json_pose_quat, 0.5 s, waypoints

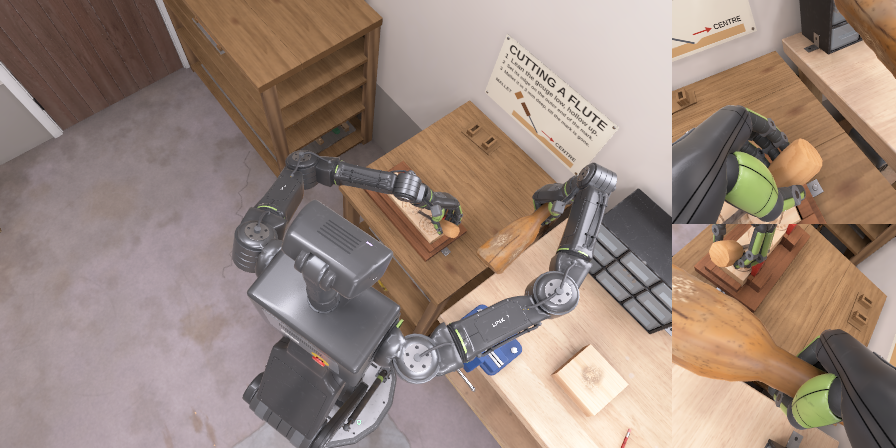R 587 -311 1085, -16 -35 -92, 26 89 -38, 0, tips 15 46 121, 22 48 125, 4 42 121, -12 47 122, -27 48 108. L 472 -100 983, -21 -38 -90, -91 42 3, 32, tips 15 -22 124, 21 -70 125, 4 -68 125, -12 -64 121, -27 -65 109. Base. Camera -173 -203 2278, 33 26 -91, 59 -81 -2
{"right": {"position": [0.587, -0.311, 1.085], "rotation": [0.056, -0.145, -0.970, 0.187], "gripper": 0.000, "thumb": [0.015, 0.046, 0.121], "index": [0.022, 0.048, 0.125], "middle": [0.004, 0.042, 0.121], "ring": [-0.012, 0.047, 0.122], "little": [-0.027, 0.048, 0.108]}, "left": {"position": [0.472, -0.100, 0.983], "rotation": [0.194, 0.528, -0.820, 0.105], "gripper": 0.032, "thumb": [0.015, -0.022, 0.124], "index": [0.021, -0.070, 0.125], "middle": [0.004, -0.068, 0.125], "ring": [-0.012, -0.064, 0.121], "little": [-0.027, -0.065, 0.109]}, "base": [0.000, 0.000, 0.000]}

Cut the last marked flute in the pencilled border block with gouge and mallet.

{"right": {"position": [0.619, -0.214, 1.034], "rotation": [0.033, -0.281, -0.948, 0.148], "thumb": [0.024, 0.079, 0.101], "index": [0.016, 0.011, 0.098], "middle": [0.005, 0.036, 0.117], "little": [-0.026, 0.047, 0.108]}, "left": {"position": [0.472, -0.099, 0.982], "gripper": 0.017, "thumb": [0.018, -0.059, 0.110], "index": [0.020, -0.048, 0.118], "middle": [0.005, -0.057, 0.121], "ring": [-0.012, -0.062, 0.120]}}
